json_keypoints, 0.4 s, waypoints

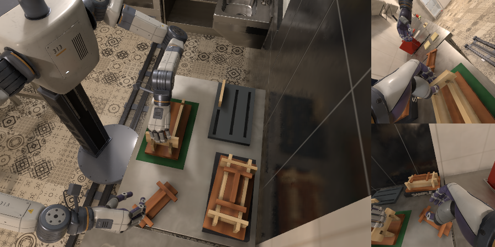R 590 -306 194, 0 77 -64, 100 0 0, 27, tips 15 25 124, 21 68 125, 4 68 125, -12 68 121, -28 70 109. L 510 -52 105, 17 -9 -98, -23 97 -12, 7, tips 15 -34 124, 21 -56 125, 3 -55 125, -13 -55 121, -27 -52 109. Base. Camera 812 -410 945, -25 46 -85, 88 48 1
{"right": {"points": [589.6, -397.8, 270.8, 566.1, -305.7, 193.8, 613.6, -305.7, 193.9], "thumb": [15.3, 25.4, 124.2], "index": [21.2, 67.9, 125.4], "middle": [3.7, 67.9, 125.3], "ring": [-12.0, 68.2, 121.4], "little": [-27.8, 69.9, 108.9]}, "left": {"points": [489.3, -41.7, 222.7, 506.7, -38.9, 103.2, 512.8, -64.9, 106.5], "thumb": [15.3, -33.8, 124.4], "index": [21.1, -56.1, 125.0], "middle": [3.4, -55.4, 125.4], "ring": [-12.6, -55.2, 121.0], "little": [-27.4, -52.3, 108.9]}, "base": [0.0, 0.0, 0.000]}

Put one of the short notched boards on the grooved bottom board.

{"right": {"points": [589.3, -397.7, 270.6, 565.6, -305.6, 193.6, 613.5, -305.6, 193.8], "thumb": [15.4, 25.2, 124.7], "index": [21.2, 67.7, 125.3], "middle": [3.7, 67.8, 125.3], "little": [-27.9, 70.0, 109.0]}, "left": {"points": [489.2, -41.9, 212.5, 507.4, -42.4, 93.4, 511.9, -61.8, 95.9], "thumb": [14.7, -48.8, 119.5], "index": [20.0, -47.2, 121.9], "middle": [4.3, -49.9, 122.8], "ring": [-12.5, -54.9, 120.8], "little": [-27.3, -52.8, 108.9]}}
